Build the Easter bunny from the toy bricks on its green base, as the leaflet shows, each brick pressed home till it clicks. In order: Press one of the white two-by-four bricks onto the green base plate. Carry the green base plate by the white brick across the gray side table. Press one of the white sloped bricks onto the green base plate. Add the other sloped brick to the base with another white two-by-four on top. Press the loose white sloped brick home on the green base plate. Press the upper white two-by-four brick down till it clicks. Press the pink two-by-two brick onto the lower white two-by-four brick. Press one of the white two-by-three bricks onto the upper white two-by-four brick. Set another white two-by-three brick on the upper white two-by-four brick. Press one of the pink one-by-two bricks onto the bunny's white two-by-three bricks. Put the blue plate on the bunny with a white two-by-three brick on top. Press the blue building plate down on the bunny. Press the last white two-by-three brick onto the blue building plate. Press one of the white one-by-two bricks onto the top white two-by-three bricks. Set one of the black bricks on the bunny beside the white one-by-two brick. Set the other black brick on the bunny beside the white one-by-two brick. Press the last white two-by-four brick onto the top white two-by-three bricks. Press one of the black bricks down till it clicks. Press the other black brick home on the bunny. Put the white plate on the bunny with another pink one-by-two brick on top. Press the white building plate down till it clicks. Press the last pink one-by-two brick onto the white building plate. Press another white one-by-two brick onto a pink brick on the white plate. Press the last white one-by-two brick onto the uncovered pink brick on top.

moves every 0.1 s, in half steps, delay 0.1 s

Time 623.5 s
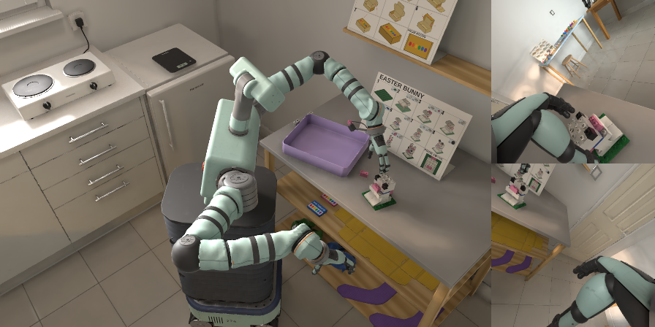C543 R550764423500600500600500508081t513490603i518589604m503590605e454718409 L608775545501600500464500593072t513503604i518419605m503418606e560714623

L449484608
L448484613
L446484612
L445484611500496503500
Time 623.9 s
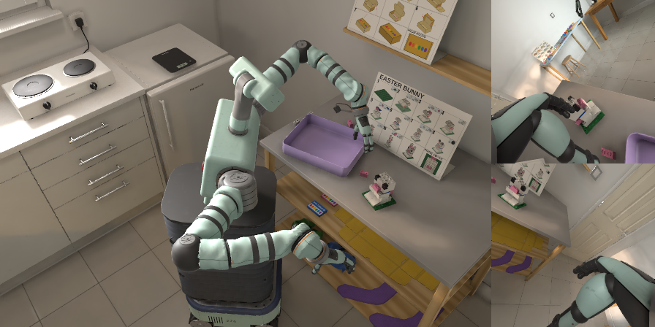C543 R550764423500600500600500508081t513490603i518589604m503590605e454718409 L598772569501600499464501593072t513503604i517419605m503418606e545713643

L445484611500482503500
L446486612500466503500
L447484610500452503500
L446484609500444503500
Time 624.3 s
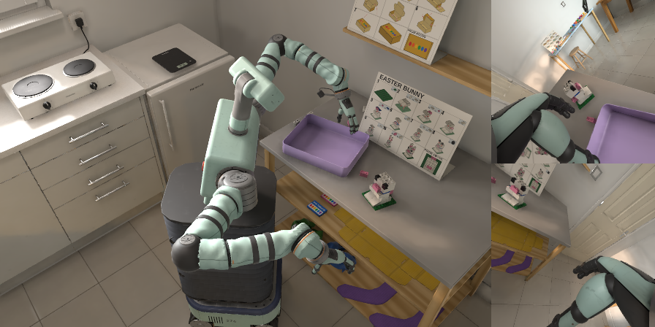C543 R550764423500600500600500508081t513490603i518589604m503590605e454718409 L587769594501600499447501585072t513503604i517419605m503418606e522714659

L445484611502438501500e376518524
L447484610503436502500
L449486604500440503500
L454488595500446503500
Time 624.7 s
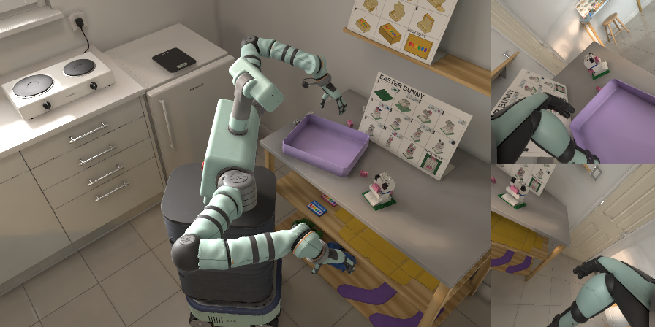C543 R550764423500600500600500508081t513490603i518589604m503590605e455718409 L576766618501600499414501552072t513503604i517419605m503418606e495717665

L465490569502460501500
L478492544502474501500
L489494522502486501500
hold
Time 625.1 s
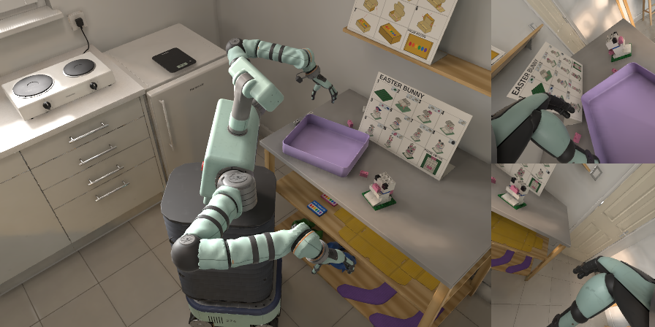C543 R550764423500600500600500508081t513490603i518589604m503590605e455718409 L570764632500600499404500527072t513503604i517419605m503418606e479719664

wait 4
L498498499
hold
hold
hold
B500500501
B500501506
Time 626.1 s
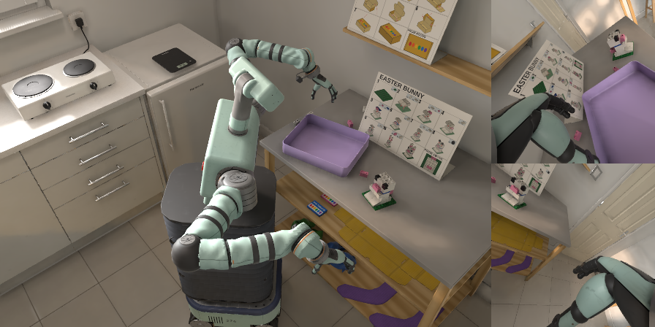C543 R550764423500600500600500508081t513490603i518589604m503590605e455718409 L570764632500600500404500526072t513503604i517419605m503418606e479719664

B501502513
B501502520
L499498502 B501503526
B501504532
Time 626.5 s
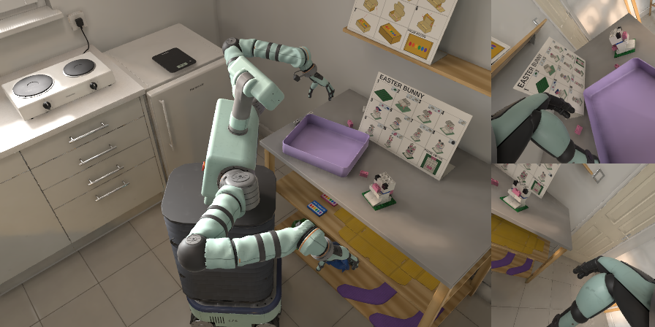C543 R555764427500600500599500512081t513490603i518589604m503590605e460718409 L566764636500600500403500523072t513503604i517419605m503418606e474719665

B502505538
B502505545
B502506550
B502507555
